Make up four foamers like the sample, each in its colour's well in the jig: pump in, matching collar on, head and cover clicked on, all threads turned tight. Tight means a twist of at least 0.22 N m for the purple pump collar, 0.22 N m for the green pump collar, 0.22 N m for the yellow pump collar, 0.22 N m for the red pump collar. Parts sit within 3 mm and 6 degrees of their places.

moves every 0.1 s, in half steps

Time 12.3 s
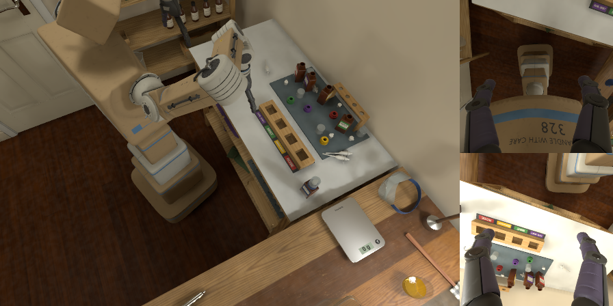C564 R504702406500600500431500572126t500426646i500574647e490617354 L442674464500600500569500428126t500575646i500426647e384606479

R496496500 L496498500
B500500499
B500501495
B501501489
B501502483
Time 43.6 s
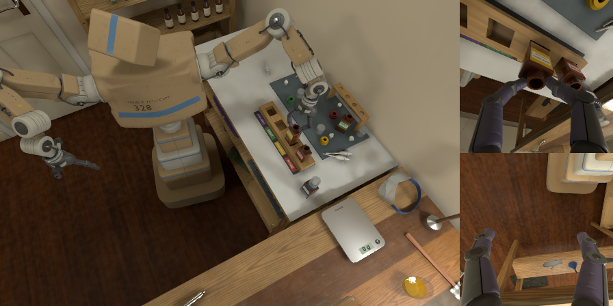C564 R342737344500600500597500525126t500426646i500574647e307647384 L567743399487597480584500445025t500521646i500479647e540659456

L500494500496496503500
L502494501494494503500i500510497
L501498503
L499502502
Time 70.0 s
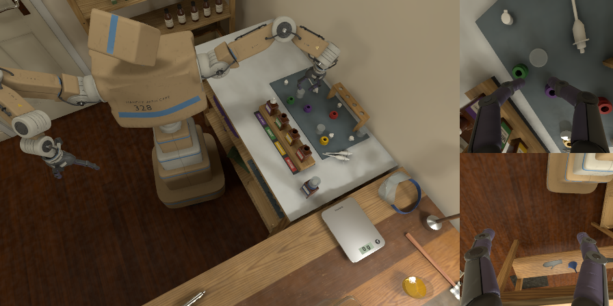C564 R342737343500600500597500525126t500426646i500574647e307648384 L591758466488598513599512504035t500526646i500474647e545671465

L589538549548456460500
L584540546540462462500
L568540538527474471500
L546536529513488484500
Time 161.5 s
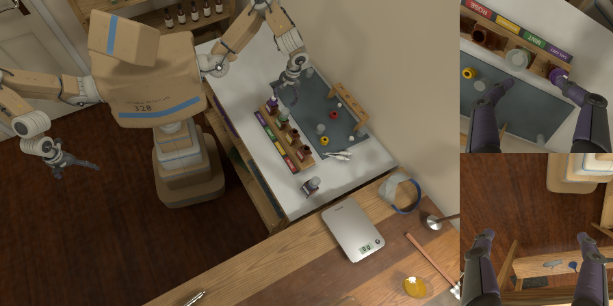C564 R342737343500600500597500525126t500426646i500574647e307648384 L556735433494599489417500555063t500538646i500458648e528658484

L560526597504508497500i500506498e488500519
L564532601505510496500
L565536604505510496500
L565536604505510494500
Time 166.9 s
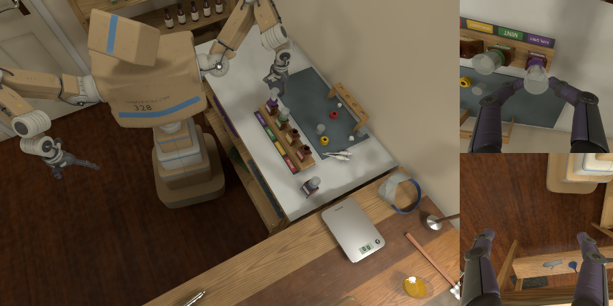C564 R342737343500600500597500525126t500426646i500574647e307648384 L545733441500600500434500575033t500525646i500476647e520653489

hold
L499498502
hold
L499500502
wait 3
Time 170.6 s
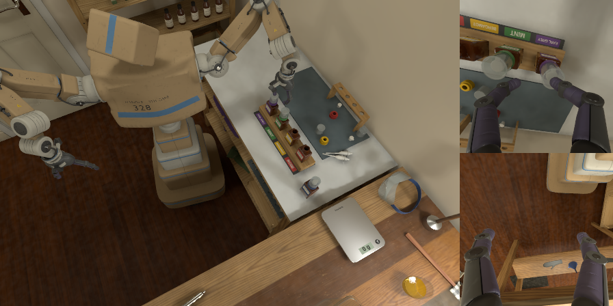C564 R342738343500600500597500525126t500426646i500574647e307648383 L550738435498600501434498575045t500529644i500468647e528655482

hold
L502520501t500500503i500505500
L503510499t500498502
L505496498i500505500
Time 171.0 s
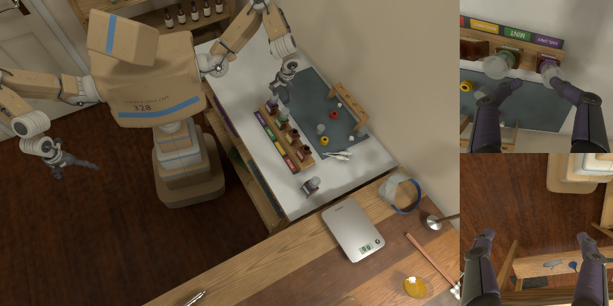C564 R342738343500600500597500525126t500426646i500574647e307648383 L551738435497600501434497575041t500529646i500471647e528655481

L508480497t500496501i500505500
L513468500495502497500t500495500i500505500
L538474502495510497500t500496499i500506499
L565488500494520495500t500491497i500513496
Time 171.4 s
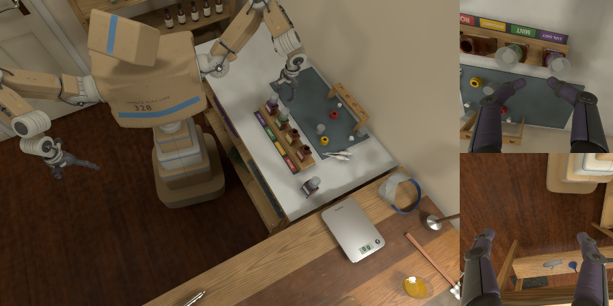C564 R342737343500600500597500525126t500426646i500574647e307648384 L557733434499600498438500578030t500524646i500477646e526653481

L589506499493536492500t500499500i500501500
L603518498491548491500e527508467
L611526500490554488500
L608530500491556486500
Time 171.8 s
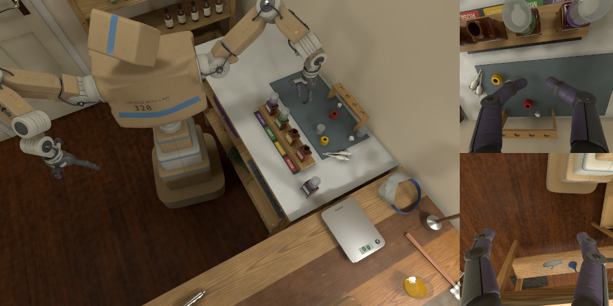C564 R342737343500600500597500525126t500426646i500574647e307648384 L578738433503600492467509594028t500523646i500478646e532655474

L608530500492556485500
L609532499493554483500
L607532498496540486500
L601530497497524492500
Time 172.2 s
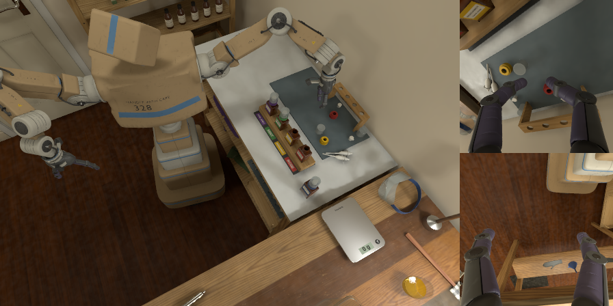C564 R342737344500600500597500525126t500426646i500574647e307648384 L601745433507599486500514599029t500523646i500478647e541662464

L583526496498512495500
L559518499
L530508500
L508500502
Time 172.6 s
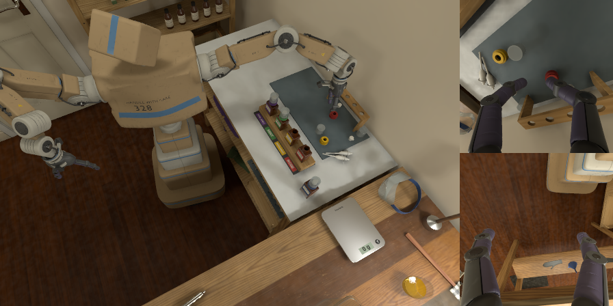C564 R342737343500600500597500525126t500426646i500574647e306648384 L612748432508599486504514599029t500523646i500478647e547671453

hold
hold
hold
hold
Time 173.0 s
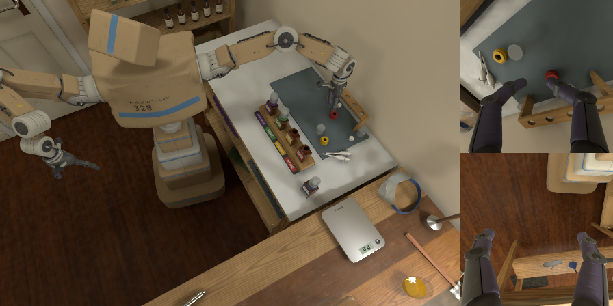C564 R342737343500600500597500525126t500426646i500574647e307648384 L612748432508599485504514599029t500523646i500478647e547671453

hold
L496496500
hold
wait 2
B502500500
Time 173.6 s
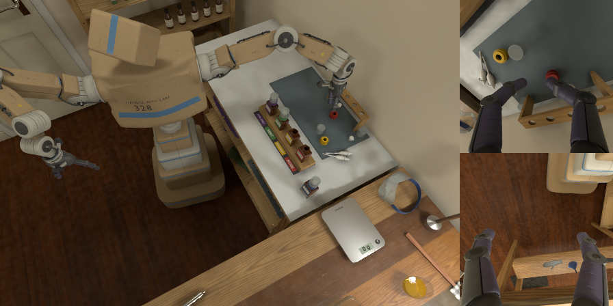C564 R342737343500600500597500525126t500426646i500574647e307648384 L612748432508599485504514599029t500523646i500478647e547671453

B508502500
B516504500
B525506500
B532507500
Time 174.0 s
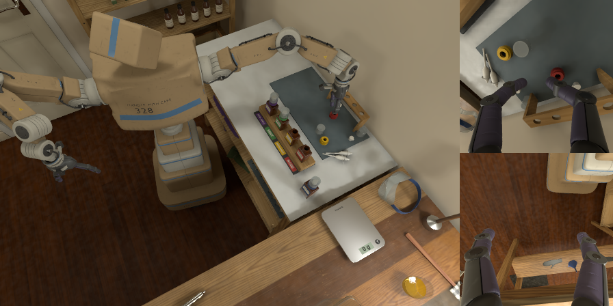C564 R345737338500600500597500525126t500426646i500574647e310648378 L614748427508599485504514599029t500523646i500478647e550671447

B539509500
B543509501
B546510501
B548511500
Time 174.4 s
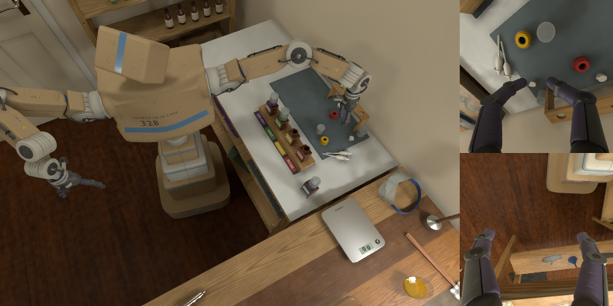C564 R354737322500600500597500525126t500426646i500574647e318648362 L623748411508599486504514599029t500523646i500478647e558671432

B547511500
B545510500
B541509500
B536508500
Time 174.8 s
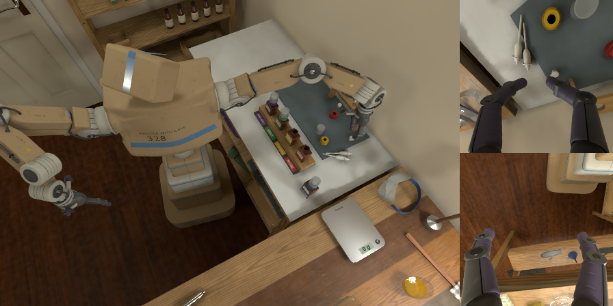C564 R362737305500600500597500525126t500426646i500574647e326648345 L632748394508599486504514599029t500523646i500478647e566671415

B530507501
B522505500
B512502500
hold
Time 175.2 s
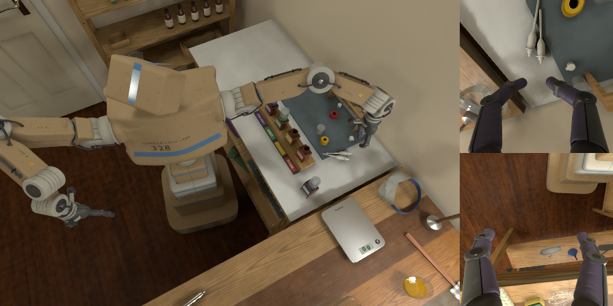C564 R367737296500600500597500525126t500426646i500574647e331648337 L637749385508599486504514599029t500523646i500478647e571671407

hold
hold
hold
hold
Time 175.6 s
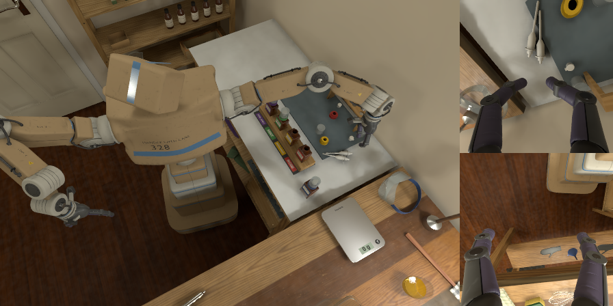C564 R367737296500600500597500525126t500426646i500574647e331648336 L636748386508599485504514599029t500523646i500478647e571671406

hold
hold
L494516508t500497500i500503500
L489542512t500497499i500505499
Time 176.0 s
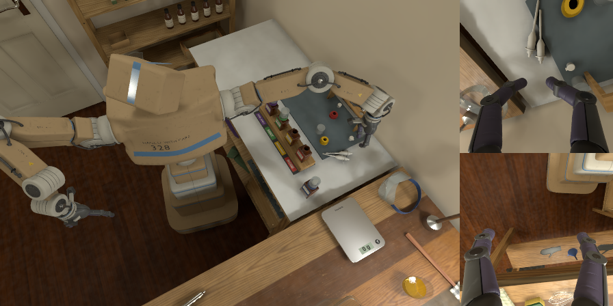C564 R367737296500600500597500526126t500426646i500574647e331648336 L636750386508599485504514599028t500523646i500478647e571672407

L492572507t500497500i500503500
L498588499501500498500t500495499i500507498
L501582494t500501500i500499500
L503556495t500501501
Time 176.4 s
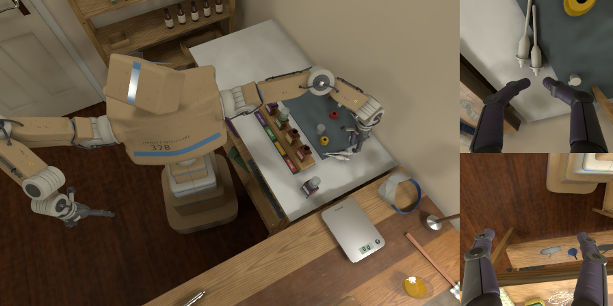C564 R367737296500600500597500526126t500426646i500574647e331648336 L636766386508599486504514599018t500518645i500483645e574680409

L499528497t500502501i500497501
L497508501
hold
hold
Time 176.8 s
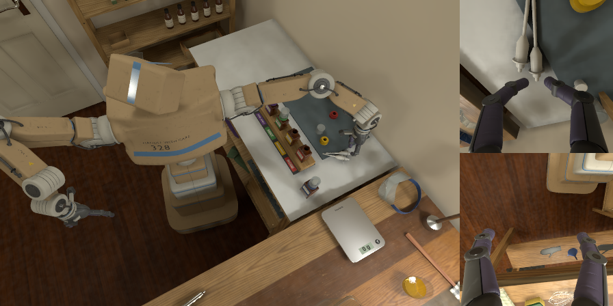C564 R367737296500600500597500526126t500426646i500574647e331648336 L636771385509599486504514599023t500520646i500480646e575683409

hold
hold
L498512499
L499526497
L501532498
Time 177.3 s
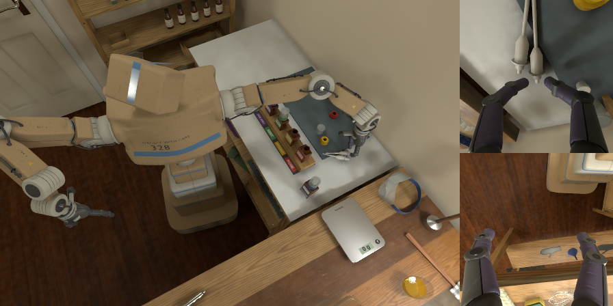C564 R367737296500600500597500526126t500426646i500574647e331648336 L636774385509599486504514599023t500520646i500480646e575685408

L502528496
L498514499
L497502501
hold
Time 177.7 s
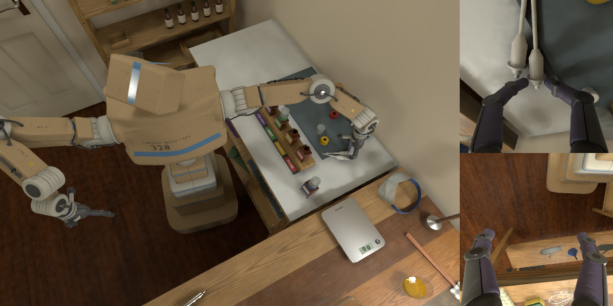C564 R367737296500600500597500526126t500426646i500574647e331648336 L637778384509599486504514599023t500520646i500480646e576687407

hold
Lt500494500i500504500
hold
Lt500494500i500504500
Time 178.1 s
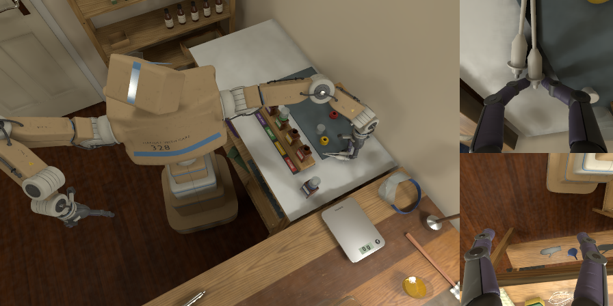C564 R367737296500600500597500526126t500426646i500574647e331648336 L637778384509599486504514599015t500515646i500483646e576687407

Lt500494500i500505500
Lt500494500
Lt500497498i500504498
Lt500494496i500511495
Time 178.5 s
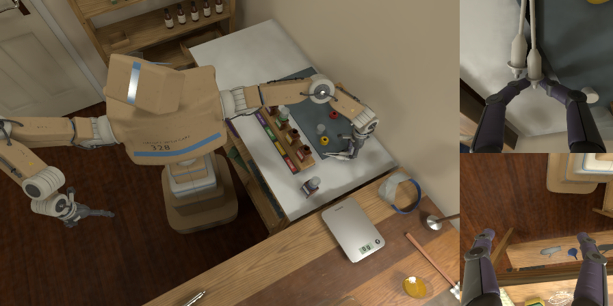C564 R367737296500600500597500526126t500426646i500574647e331648336 L637778384509599486504514599012t500513646i500484647e576687407

Lt500490494i500517492
hold
Lt500490496i500515494
hold
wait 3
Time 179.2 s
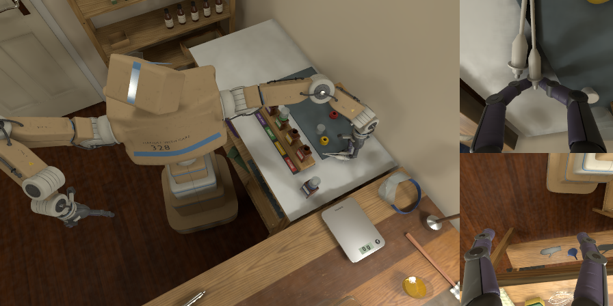C564 R367737296500600500597500526126t500426646i500574647e331648336 L637778384509599486504514599008t500511645i500487645e576687407

L495492502
L493470505
L491440509498502499500
L483408511494510503500
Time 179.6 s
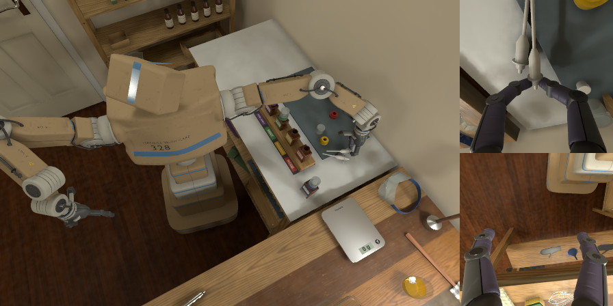C564 R367737296500600500597500526126t500426646i500574647e331648336 L636770385509598485505515599008t500511645i500487645e575684409

L475388514489524508500
L470394514478546511500
L468410510466566514500
L465424506458574512500
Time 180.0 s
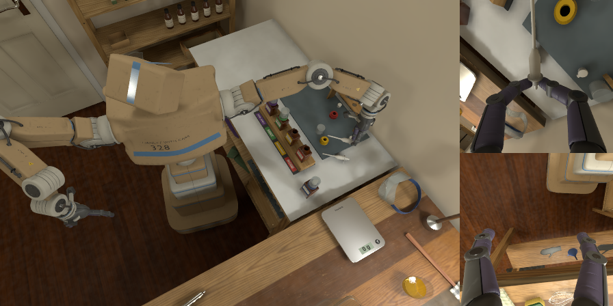C564 R367737296500600500597500525126t500426646i500574647e331648336 L630750387493594466537534587007t500511645i500487645e572676413

L461428505451576508500
L454436501446572503500
L446438499442570499500
L441444496439566495500
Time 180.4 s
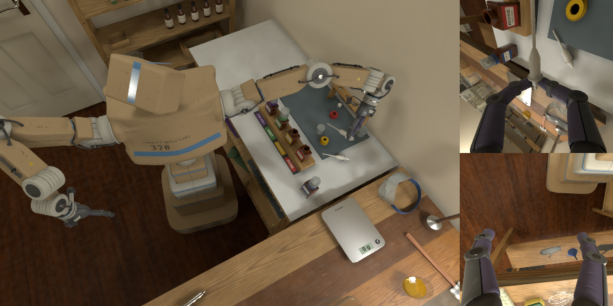C564 R367737296500600500597500526126t500426646i500574647e331648336 L620737386468576443570559540007t500511645i500487645e573679418

L439448495434562492500
L436452493430556488500
L432456492426552486500
L430460491425544483500
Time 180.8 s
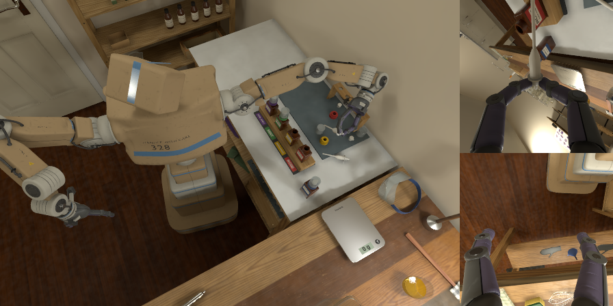C564 R367737296500600500597500526126t500426646i500574647e331648336 L607727384448547428580557479007t500511645i500487645e572684426

L429466490419540482500
L427472489417532481500
L423478487418526480500
L419482487426516482500
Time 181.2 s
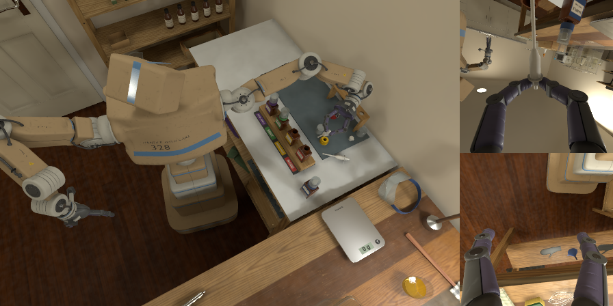C564 R367737296500600500597500526126t500426646i500574647e331648336 L591721381436510424577521439007t500511645i500487645e569690437

L414488487434512483500
L433500490458506489500
L455512492482502495500
L477512497
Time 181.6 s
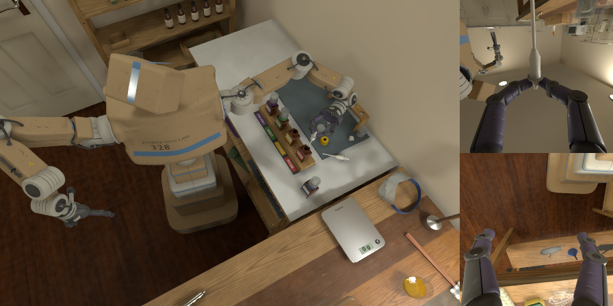C564 R367737296500600500597500525126t500426646i500574647e331648336 L579722379434494425575500434007t500511645i500487645e564698446

hold
hold
hold
L497504501
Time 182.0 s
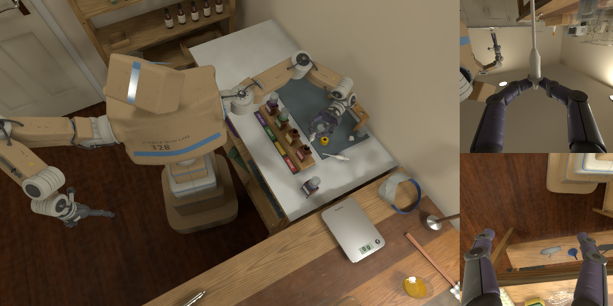C564 R367737296500600500597500526126t500426646i500574647e331648336 L579723379434495425575500434007t500511645i500487645e564699446

L498512499502500501500
L498526499
L498538499
L497544501
